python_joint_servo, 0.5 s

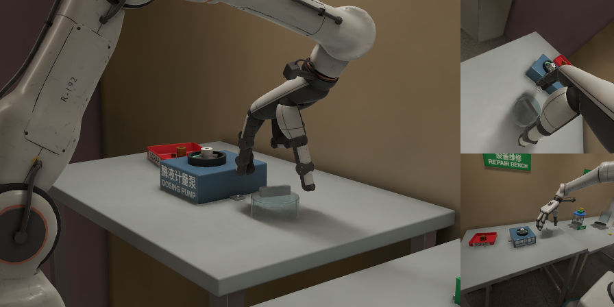R joints 10 23 86 8 95 -137, 608 29 81, -1 0 -100, 4 100 0, 136, tips 21 -12 176, 34 146 178, 9 146 178, -14 57 93, -30 55 85. Torso joints 360. Camera -326 -796 408, 69 69 -23, 71 -70 0
arm.servo_j([0.182, 0.399, 1.506, 0.142, 1.666, -2.386])
arm.gripper.move(0.136)
arm.move_thumb(0.021, -0.012, 0.176)
arm.move_index(0.034, 0.146, 0.178)
arm.move_middle(0.009, 0.146, 0.178)
arm.move_ring(-0.014, 0.057, 0.093)
arm.move_little(-0.030, 0.055, 0.085)
torso.move(0.360)

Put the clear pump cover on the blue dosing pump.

arm.servo_j([0.183, 0.428, 1.564, 0.190, 1.577, -2.403])
arm.gripper.move(0.092)
arm.move_thumb(0.021, 0.012, 0.177)
arm.move_index(0.034, 0.122, 0.178)
arm.move_middle(0.009, 0.122, 0.178)
